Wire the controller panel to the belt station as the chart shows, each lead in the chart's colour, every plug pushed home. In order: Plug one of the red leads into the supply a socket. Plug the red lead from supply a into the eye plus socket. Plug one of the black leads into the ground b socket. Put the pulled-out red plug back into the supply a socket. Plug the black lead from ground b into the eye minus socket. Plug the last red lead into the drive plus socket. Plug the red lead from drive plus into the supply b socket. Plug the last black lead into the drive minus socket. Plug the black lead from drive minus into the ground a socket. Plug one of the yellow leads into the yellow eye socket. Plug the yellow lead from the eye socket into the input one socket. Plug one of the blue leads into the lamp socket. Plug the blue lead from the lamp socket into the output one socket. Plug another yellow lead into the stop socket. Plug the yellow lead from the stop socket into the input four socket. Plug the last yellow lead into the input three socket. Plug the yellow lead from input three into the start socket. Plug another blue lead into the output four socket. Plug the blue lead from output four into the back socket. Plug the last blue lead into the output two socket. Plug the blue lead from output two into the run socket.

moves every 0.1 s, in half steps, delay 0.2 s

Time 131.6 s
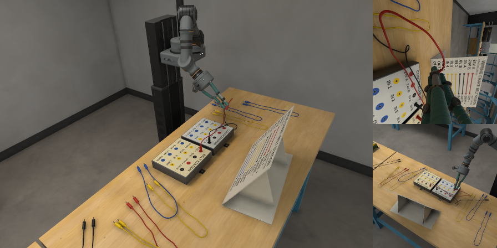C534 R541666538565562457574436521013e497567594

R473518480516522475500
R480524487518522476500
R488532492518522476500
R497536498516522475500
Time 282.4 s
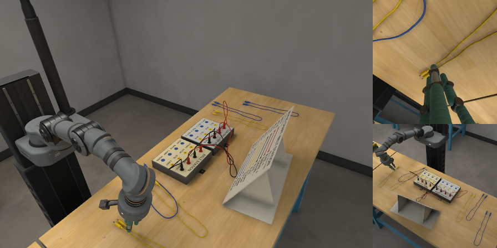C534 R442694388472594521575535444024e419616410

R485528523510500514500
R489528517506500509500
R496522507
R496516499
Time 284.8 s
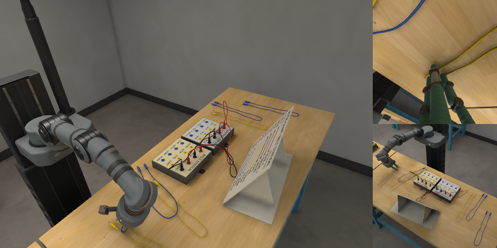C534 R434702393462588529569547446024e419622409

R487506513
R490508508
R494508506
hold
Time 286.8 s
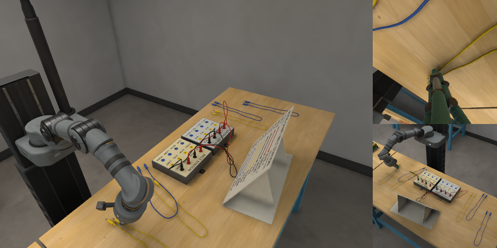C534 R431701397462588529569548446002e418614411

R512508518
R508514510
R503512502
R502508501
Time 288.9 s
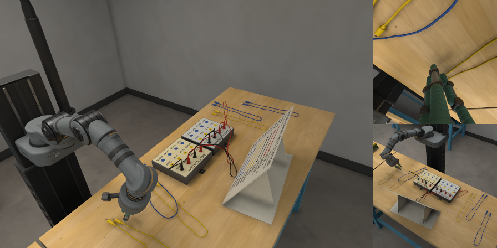C534 R435698402465589527571545445024e420609416

R526486481493500493500
R514494490496500495500
hold
R501500498
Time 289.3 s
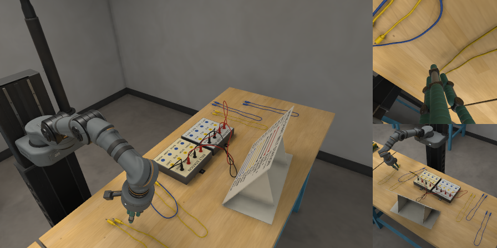C534 R443693396471593522574536443024e419609416

hold
hold
R486510500504492505500
R471520500508482513500
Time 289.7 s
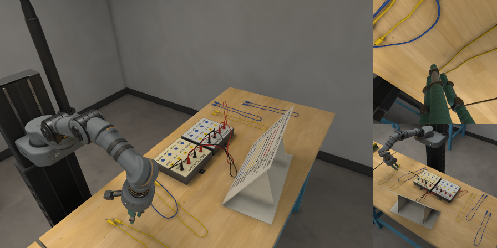C534 R443693396472594521574535442024e419609416

R466526501511478517500
R466528501509478515500
R477526502506486509500
R490522501
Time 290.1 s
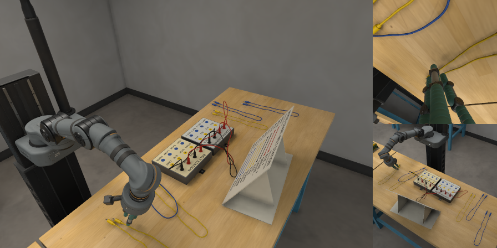C534 R438697396463590523577543453024e421614414

R497518501
R498514499
R492506497
R486502496
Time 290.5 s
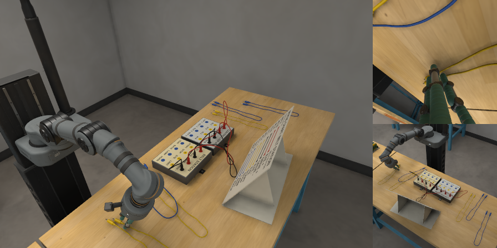C534 R435702396458588523578548459024e422619413

R482502495
R482502498
R483502504501500503500
R485502509
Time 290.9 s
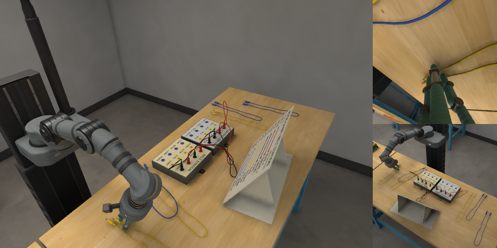C534 R433702395459588522578547459024e420615413

R485502512
R482502512
R483502511
R486502510
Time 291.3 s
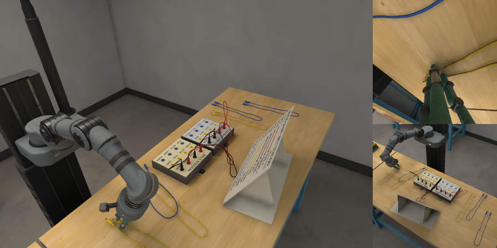C534 R430702397458588522578548459024e419612414

R491502506
R495502504
hold
hold
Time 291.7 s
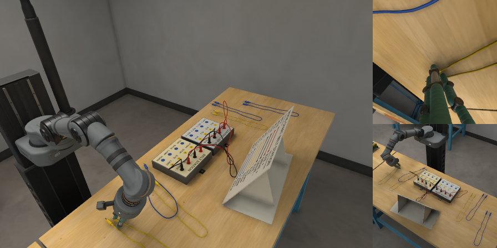C534 R428702398458588522578548459024e419609414

R496502502500498500500
R496502502500496500500
R496504502
R497506501
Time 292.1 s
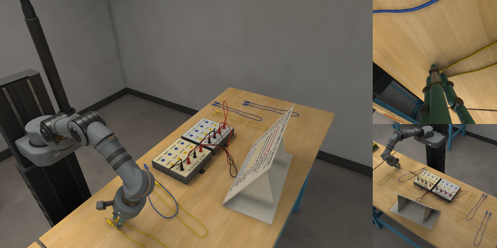C534 R427702398458588522578547459024e419609415

hold
hold
R497506501502498501476
hold
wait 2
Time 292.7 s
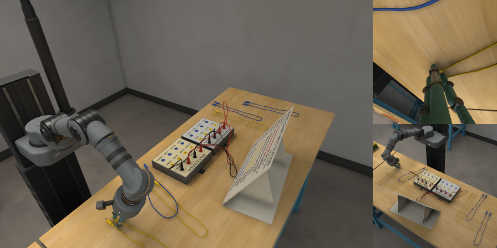C534 R427702398458588522579547461023e419609415

hold
R500504500500500500500
hold
hold
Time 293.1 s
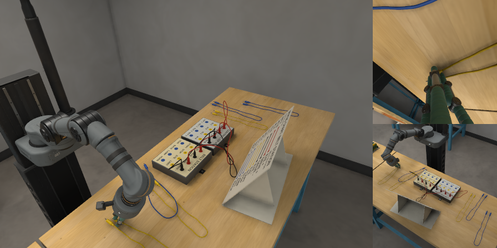C534 R427703399457588522578548461015e419609415

hold
hold
R500494500495502497500
R501484503488504492500
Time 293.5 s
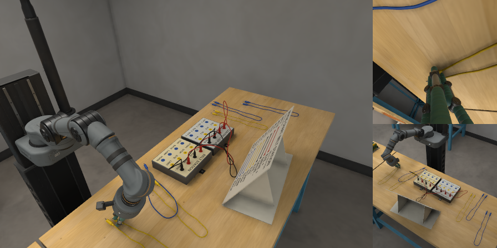C534 R427703399457588522578548461014e419609415

R503468507481506485500
R507456512476508482500
R516452530473510480500
R528454549473510480500
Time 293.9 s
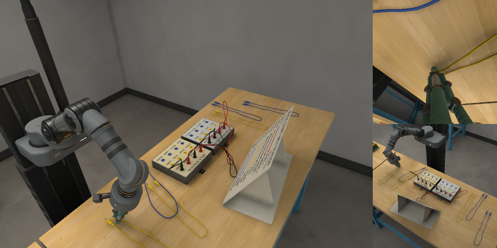C534 R427698399465593513580537453014e416600419

R538458566473508480500
R544460576473508480500
R547460581473508480500
R549458582473508480500
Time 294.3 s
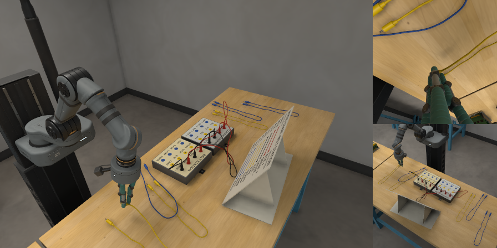C534 R434689411481598494581512442014e409581437

R547458581474506478500
R549460579474506478500
R550460580475506476500
R551460583476506475500
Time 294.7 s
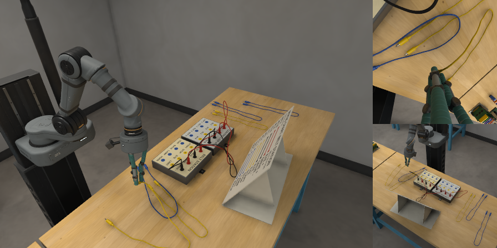C534 R445680429497597474577486438013e404572459

R551458583477506473500
R551460583475506472500
R550468580477506473500
R552474582478508471500
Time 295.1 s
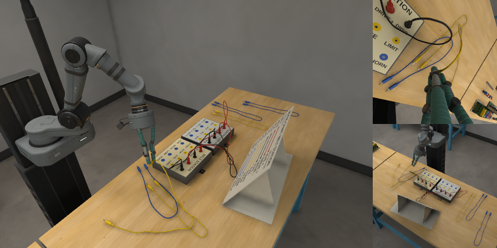C534 R457669449516588454568457441014e399569483

R554486583479508470500
R554500583480508468500
R550514578480508468500
R545528567480508468500
